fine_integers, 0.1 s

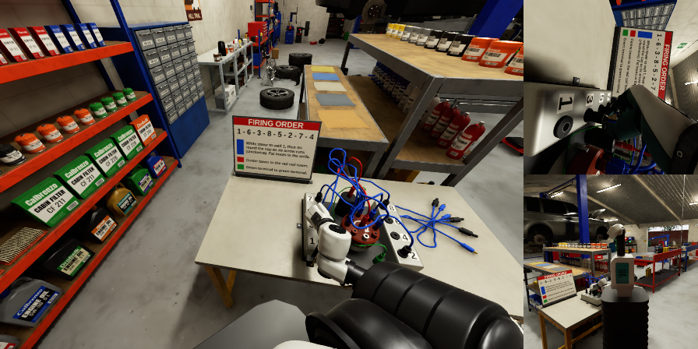R 294 -447 128, 10 -72 -68, 99 14 0, 6, tips 15 31 125, 16 61 125, 6 44 73, -10 40 64, -22 39 58. Base. Head -30 42. Camera 62 -47 725, 64 -37 -67, -50 -87 0
29412,-44689,12801,15973,18343,-6928,590,1470,3123,12452,1598,6072,12523,605,4354,7285,-962,4049,6421,-2157,3903,5810,0,0,0,-5227,7354

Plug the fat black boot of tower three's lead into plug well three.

29355,-44715,12721,15972,18344,-6925,2139,1486,2134,12395,1435,7257,12474,576,4357,7327,-962,4049,6621,-2153,3922,5938,10,-2,2,-5225,7354
